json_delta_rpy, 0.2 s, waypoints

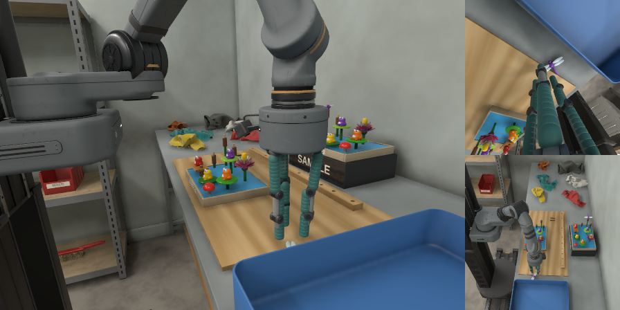R 427 -253 44, -1 1 -100, -20 -98 -1, 33. Base. Camera 220 -595 279, 30 92 -26, 95 -32 -5

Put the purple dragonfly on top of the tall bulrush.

{"arm": {"position": {"x": -0.3, "y": -1.0, "z": -8.0}, "rotation": {"roll": -0.6, "pitch": -0.4, "yaw": -0.2}}, "base": {"forward": 0.0, "left": 0.1, "turn_left": 0.0}}
